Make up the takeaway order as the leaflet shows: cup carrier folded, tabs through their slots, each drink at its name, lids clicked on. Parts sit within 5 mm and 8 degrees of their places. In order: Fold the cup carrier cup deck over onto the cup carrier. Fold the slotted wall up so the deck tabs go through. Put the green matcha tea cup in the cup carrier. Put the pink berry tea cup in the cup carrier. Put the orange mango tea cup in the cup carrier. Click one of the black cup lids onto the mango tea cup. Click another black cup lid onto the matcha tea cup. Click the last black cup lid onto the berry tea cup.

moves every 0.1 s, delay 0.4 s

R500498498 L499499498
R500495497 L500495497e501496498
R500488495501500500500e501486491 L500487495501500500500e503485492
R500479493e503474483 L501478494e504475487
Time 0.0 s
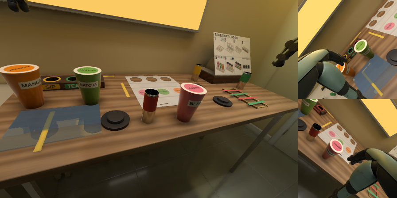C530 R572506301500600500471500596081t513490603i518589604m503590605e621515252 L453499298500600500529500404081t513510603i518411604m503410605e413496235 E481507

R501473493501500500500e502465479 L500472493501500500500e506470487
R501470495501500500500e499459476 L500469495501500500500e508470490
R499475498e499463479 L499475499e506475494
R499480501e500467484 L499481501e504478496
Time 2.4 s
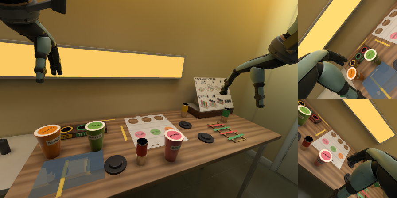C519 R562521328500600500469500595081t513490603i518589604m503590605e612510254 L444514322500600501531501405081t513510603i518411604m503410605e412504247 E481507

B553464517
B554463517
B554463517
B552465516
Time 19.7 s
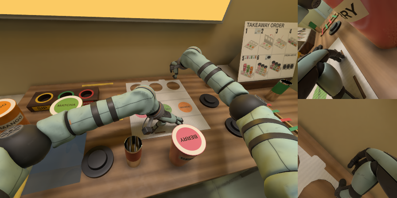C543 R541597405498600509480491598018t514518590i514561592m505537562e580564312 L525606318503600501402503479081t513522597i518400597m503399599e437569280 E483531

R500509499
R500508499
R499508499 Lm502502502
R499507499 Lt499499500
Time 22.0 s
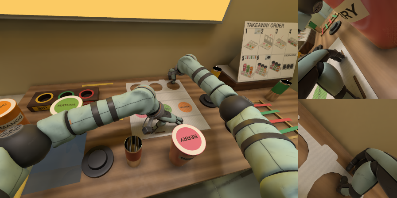C543 R541608406500600503480497598007t514524590i515550591m505537562e574567313 L525606318502600501402503478081t513522597i518400597m504399599e437568280 E483531

Rt501510495i502487494
Rt501511495
Rt501512495m500500497 Lt500500501
hold
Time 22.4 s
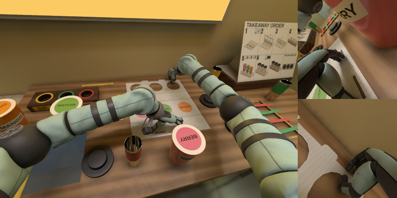C543 R541608406499600503480497598005t514527590i515551591m505537562e574567313 L525606318503600501402503478081t512522596i518400597m503399598e437569280 E483531

Ri502488493m500500497
hold
R500500499m500500498
R500498499501500500500
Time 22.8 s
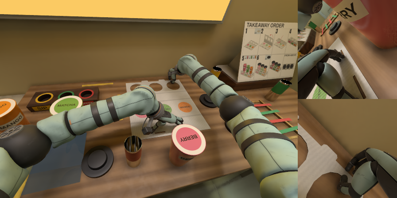C543 R541608406499600503480497598005t515526590i516550592m505537558e574567313 L525606318503600501402503479081t513522597i518400597m503399598e437569280 E483531

R500494499503500500500m500500498
R501491499503500501500
R501489498504500501500 Lt500500499
R500487498505500501500t501512494m500501498
R500485497506500501500
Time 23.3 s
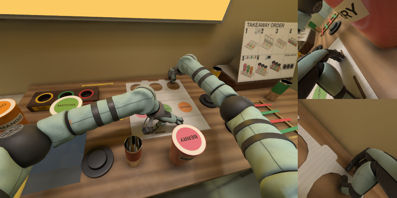C543 R541608406500600504480496598005t514526591i515549592m506537555e574567313 L525606318502600501402502479081t513522597i518400597m504399598e438568280 E483531

R500483497507500501500
R501481496507500502500
R501479495508500502500
R501478494509500502500 Lt501500500
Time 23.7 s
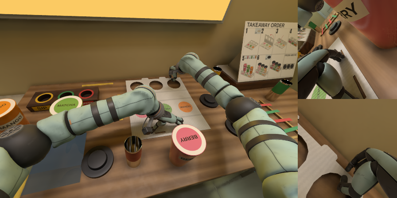C543 R541603405498599511480489597005t515526591i515549592m506538553e578567312 L525606318503600501402503479081t513522596i518400597m504399598e437568280 E483531

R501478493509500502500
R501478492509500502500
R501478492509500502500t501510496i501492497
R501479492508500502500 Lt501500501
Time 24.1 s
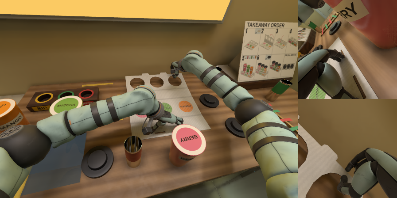C543 R541595404496597523480477595005t515526591i515549592m506538552e585567309 L525606318503600501402503479081t513522596i518400597m504399598e437569280 E483531

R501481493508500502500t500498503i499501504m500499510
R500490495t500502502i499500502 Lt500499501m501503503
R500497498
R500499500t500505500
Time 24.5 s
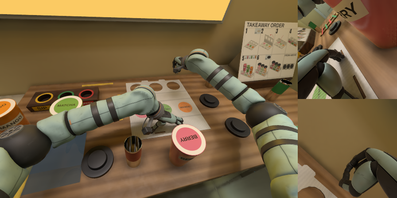C543 R542585402493593536481464591000t515533588i517542589m506538552e592566306 L525606318503600501402503479081t513522596i518400597m504398598e437569280 E483531

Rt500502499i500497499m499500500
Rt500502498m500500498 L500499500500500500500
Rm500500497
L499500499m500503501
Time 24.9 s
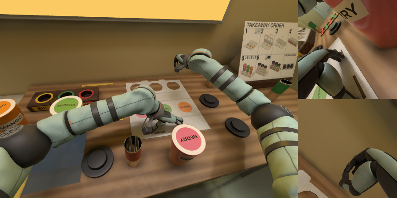C543 R542581400492591541482458589000t515533591i516543591m506537562e595566305 L525606318503600501402503479081t513523596i518400597m504398598e437569280 E483531

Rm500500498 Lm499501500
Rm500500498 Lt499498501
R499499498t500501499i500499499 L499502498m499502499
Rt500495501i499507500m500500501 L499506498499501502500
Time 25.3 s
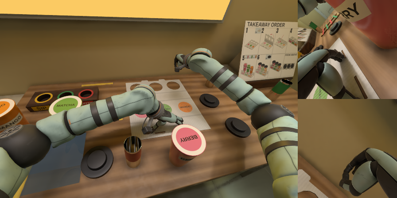C544 R542581400492591541482459589000t514533590i516542592m505537560e595566304 L525606318503600501402503479081t514523596i518400597m505400600e437568280 E483531

Rt500488501i498516500m500499503 L499507498m499502500
Rt500486501i498518500m500500504 L499507499m500502501
Rm500499503 L499507499500500501500
Rm500500502 Lm501503502
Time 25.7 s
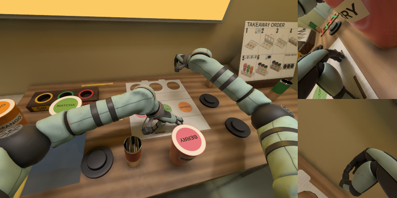C544 R542581400492591541482458589000t514533590i516542591m505537558e595566304 L525606318502600501402503479081t513522597i518400597m503399598e437568280 E483531

Rt500498499
Lm501503503
L499506499
hold
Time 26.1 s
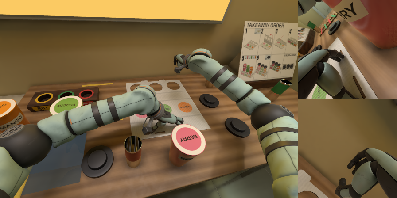C543 R542581400492591541482458589016t514519591i514560591m505536562e595566305 L525607318502600501402502479081t512522597i518400597m503398597e438568280 E483531

Lm501503503
R500503501497500499500 Lm501503503
R499512505491500498500
R497519508486500497500 Lm501503503
R497522508484500497500 Lt500497501
R498522508484500497500
R498523508485500497500
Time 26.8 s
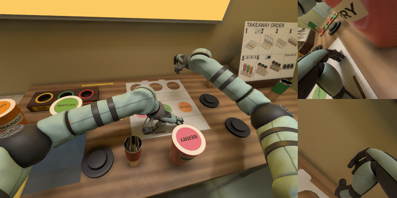C543 R542582401492592539482460590018t514518590i514561591m505536562e595566305 L525606318502600501402502479081t513523596i518400597m503398598e437568280 E483531

R498521506487500497500
R498517503491500498500 Lt500498501m501504503
R499513501496500499500
R500511500
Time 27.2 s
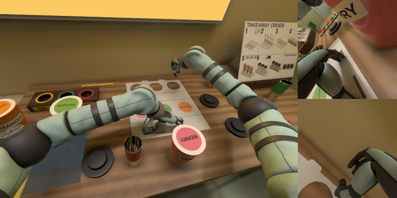C543 R542592404496598517480482596018t514518590i514561591m505536562e585565310 L525606318502600501402503479081t513522596i518400597m503398598e437568280 E483531

R501509499
R500509499
R500509499
R500508499
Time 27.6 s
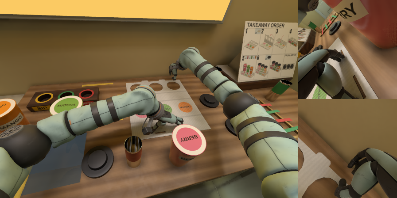C543 R541601405499600503480497598018t514518590i514561591m505536562e575564313 L525606318503600501402503479081t513522596i518400597m503398598e438569280 E483531

R500507499 Lm501505502
R500507499
R501505499
R500502499
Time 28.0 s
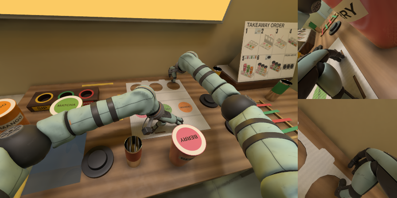C543 R541605405499600503480497598018t514518590i514561591m505536562e575566313 L525606318503600501402503479081t513522596i518400597m503398599e437569280 E483531

hold
hold
Rt500502501i500498501
Rt500504501i500495501 Lt501499502
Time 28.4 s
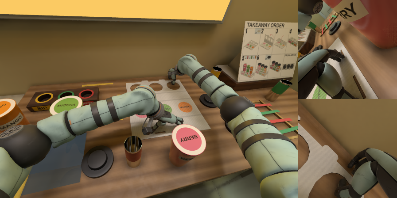C543 R541608405499600503480497598018t514518590i514561591m505536562e574567313 L525606318502600501402503479081t513522596i518400597m503398598e437569280 E483531

R501502499i500495500
Ri501495500
Ri501495500 Lt500498501m502505503
R500502500t500502500i500495500 Lt499498501
Rt500503500i500495500
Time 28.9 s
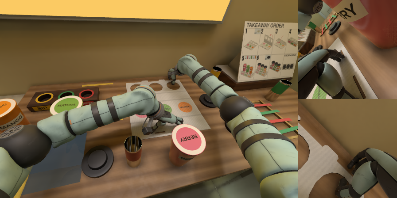C543 R541608406499600503480497598015t514520590i514558592m505536562e574567313 L525606318502600501402502479081t513523597i518400597m503398598e438569280 E483531

Rt500504500i500495500
Ri501495500
R500501499t501504500i500501500 Lt499498500
Ri500501500 Lt500498500m502506503
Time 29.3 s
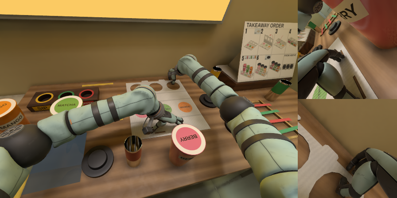C543 R541608406499600503480497598010t514522590i515553591m505536562e574568313 L525606318502600501402502479081t512523597i518400597m503398598e438568281 E483531

Rt500503500
Rt501500500i500498500
Rt500501499i500496499m500500498
Rt501502499
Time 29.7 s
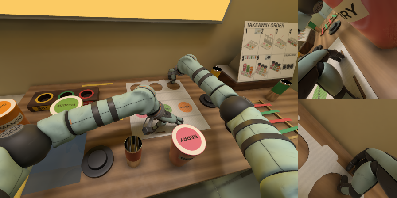C543 R541608406499600503480497598005t514526590i515551591m505536562e574567313 L525606318502600501402502479081t512523597i518400597m503399598e438568280 E483531

Rt501503499i501495498m500500497
Rt501504499
Rt501505499i501494498m500500498
hold
Rt501506498i501493497m500500498 Lm501506503
R500499499
R500497499t501508497i502492496m500500498
R500493498502501500500
R500490498503501500500t501509496i502490495m500501498
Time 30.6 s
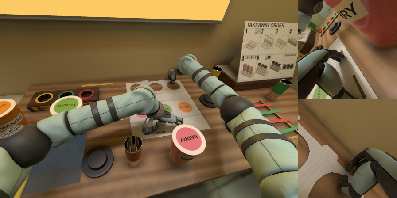C543 R541608405499600503480497598004t514527590i515550591m506537558e574567313 L525606318502600501402503479081t513522596i518400597m504398598e437569280 E483531

R500488498504500501500
R500486498505500501500t501510495i501489494m500501498 Lt499498501
R500484497506500501500
R500483496507500501500t501512494i502488494
R501481496508500502500 Lt500498501
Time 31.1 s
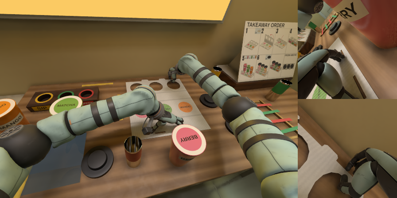C543 R541606405499600505480494598004t515527590i516550592m506537556e576567312 L525606318503600501402503479081t513522596i518400597m504399598e437568280 E483531

R500478495508500502500
R500478493509500502500i498487492m500500499 Lm501506503
R500478493509499502500t501512494i497488493 Lt501498501
R501478493509500502500t501507497i499493497m500500499
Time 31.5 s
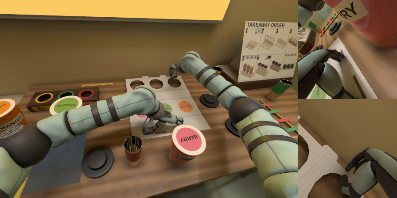C543 R541600405498599515480485597004t515527591i516550592m506538554e582567311 L525606318503600501402503479081t513522596i518400597m504399598e437568280 E483531

R501479493508500501500t500497503i499502504m500499506
R501487495505500501500t500501503i499500503m500499509 Lt502498501
R500495498t500503502
Ri500499500
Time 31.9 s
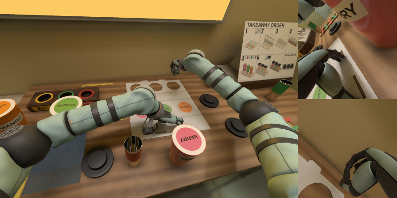C543 R541590403495596528481472594000t515534588i517543588m506538554e589567308 L525606318502600501402503479081t513522596i518400597m504398598e437569280 E483531

Rt501504498i501495498 L500499500500500500500t503499501
Rt502508495i502491494m500500498
Rt502512492i503487491m500500497 L499500499m500505502
R499497498t502512492 Lm499503501
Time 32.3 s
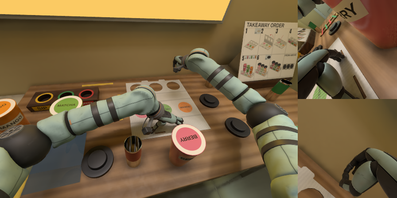C543 R542585401493593535482464591000t514533591i516544592m506536561e593567306 L525606318503600501402503479081t514522596i518400597m504399598e437569280 E483531

Ri503489492m500500497 Lt500498501
Rt502511492i503490492 Lt500498501m499503501
Rt502508494i502493494 L499503498t499499501m499502501
Rt500497498i500505498m500500502 L499507498499500502500m499502500
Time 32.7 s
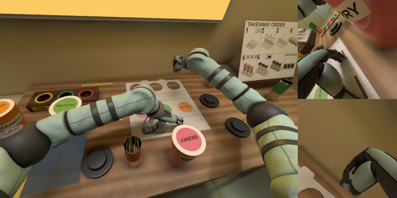C544 R542585401493593535482464592000t514535591i516542591m506537560e593566305 L525606318503600501402503479081t516523596i518400597m505401600e437568279 E483531

Rt499485500i498517501 L499508498t499499501m500501500
Rt499483501i498520501
Rt499485502m499500502 Lt499499500
Rt500493500m499500503 Lt498498501
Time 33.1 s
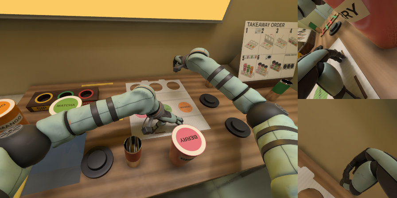C544 R541585401493593535482464592000t514534590i516542591m506537558e593566306 L525606318503600501402503479081t515522597i518400597m504401600e437568280 E483531

Ri499502500 Lm501501502
Lt499499501
Ri500499500 Lt499498501
Lm501500502
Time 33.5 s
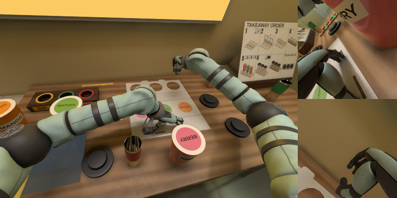C543 R542585402493593535482464592017t513519591i514561591m506537560e592567306 L525606318502600501402502479081t513522597i518400597m503400598e438568280 E483531

Rt500501500 Lt498498500
R500505502496500499500i500499500
R499515506489500498500 Lm501500502
R498521509484500497500 Lt499499501
R498522509482500496500 Lm501500502
R499521506485499497500
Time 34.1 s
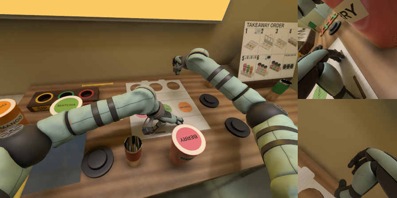C543 R542585402493593535482464592020t514517590i514562591m505537562e593567306 L525606318502600501402502479081t513522597i518400597m503400598e438568280 E483531

R499520504489499498500 Lm501499501
R500518503493500498500
R500513501
R500510500
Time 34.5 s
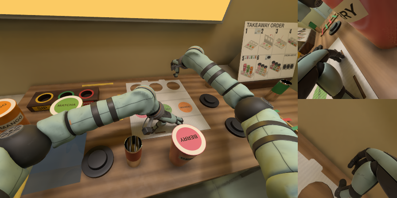C543 R541593404497599514481485597019t514518590i514561591m505537562e582565311 L525606318503600501402503479081t513522597i518400597m503400599e437569280 E483531

R500510499 Lt498499500
R500509499 Lm501499501
R500508499 Lm501500501
R500508499
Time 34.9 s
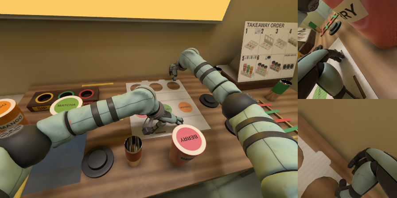C543 R541601405500600503480497598019t514518590i514561591m505537562e575564313 L525606318503600501402503479081t513522597i518400597m503400599e438568280 E483531

R500508499 Lm501501501
R500505499 L499507499m501502501
hold
Rt500500501
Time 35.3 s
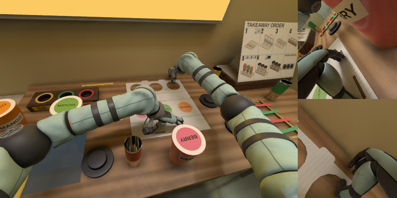C543 R541606405500600503480497598019t514518590i514561591m505537562e574567313 L525606318502600501402502479081t513522597i518400597m504397598e438568280 E483531

R500501500 Lm501503502
Lt499499501
hold
Rt500505500i500495500 Lm501504503
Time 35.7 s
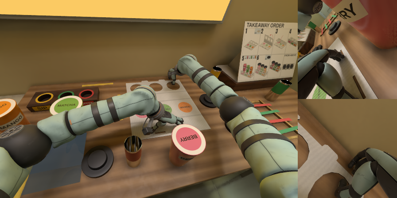C543 R541608406500600503480497598018t514518590i514561591m505537562e574568313 L525606318502600501402502479081t512522596i518400597m503397598e438569280 E483531

R500502499
Ri501495500 Lm501504503
Ri501495501
R500501500t501502501 Lm501505503
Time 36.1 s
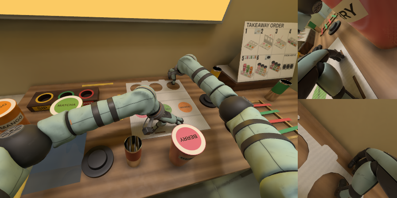C543 R541608406500600503480497598018t514518590i514561591m505537562e573567313 L525606318502600501402502479081t512523596i518400597m503397598e438569280 E483531

Rt501502501i500495501 Lt500498501
R500502499t501503500i500495500
Rt500503500i500495500
Rt500503500i500495500 Lm501506503
